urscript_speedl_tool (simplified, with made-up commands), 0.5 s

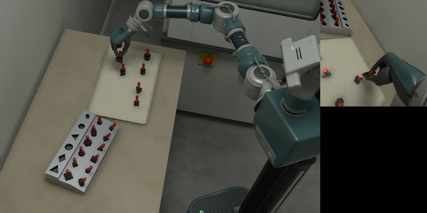R -45 1279 1267, 0 100 0, -93 0 -37, 1, tips 15 34 125, 17 56 126, 7 44 64, -10 42 58, -22 41 52. Base. Camera 2213, 8 79 61, 100 -10 0

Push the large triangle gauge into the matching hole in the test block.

speedl(in_tool([0.178, 0.164, -0.002, 0.00, 0.00, -0.07]), a=5)
rq_move(255)
set_thumb([0.000, 0.000, 0.000])
set_index([0.000, 0.000, 0.000])
set_middle([0.000, 0.000, 0.000])
set_ring([0.000, 0.000, 0.000])
set_little([0.000, 0.000, 0.000])
set_base([0.000, 0.000, 0.000])
